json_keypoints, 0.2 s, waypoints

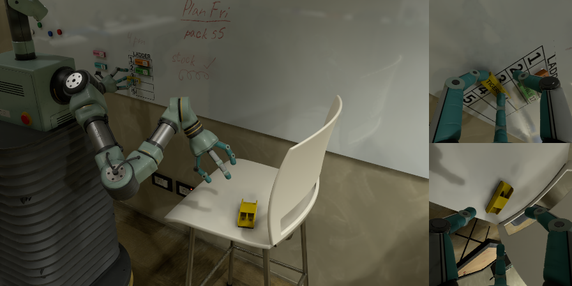R 126 -675 861, 11 -56 -82, 25 -79 57, 95, tips 0 -56 146, 48 28 146, -48 28 146. L 721 159 890, 94 -30 15, -16 1 99, 50, tips 0 33 146, 28 -16 147, -29 -16 147. Base. Camera -886 -1164 1521, 80 41 -44, 46 -89 0
{"right": {"points": [113.3, -608.3, 959.5, 112.1, -629.9, 828.1, 140.8, -720.5, 893.4], "thumb": [0.0, -55.7, 146.3], "index": [48.0, 27.8, 146.3], "middle": [-48.2, 28.1, 146.4]}, "left": {"points": [608.3, 195.4, 871.6, 715.7, 159.6, 924.3, 726.6, 158.6, 855.5], "thumb": [0.0, 32.9, 146.3], "index": [27.7, -16.3, 146.7], "middle": [-29.5, -16.0, 147.0]}, "base": [0.0, 0.0, 0.000]}

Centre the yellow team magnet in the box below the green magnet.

{"right": {"points": [113.6, -608.3, 959.4, 112.5, -629.9, 828.0, 141.2, -720.6, 893.3], "thumb": [0.0, -55.5, 146.3], "index": [48.4, 27.9, 146.3], "middle": [-48.5, 28.1, 146.4]}, "left": {"points": [606.2, 162.7, 872.9, 713.6, 127.3, 925.6, 724.6, 126.2, 857.7], "thumb": [0.0, 33.0, 146.3], "index": [25.6, -16.0, 145.6], "middle": [-28.5, -19.1, 147.9]}, "base": [0.1, 0.0, 0.000]}
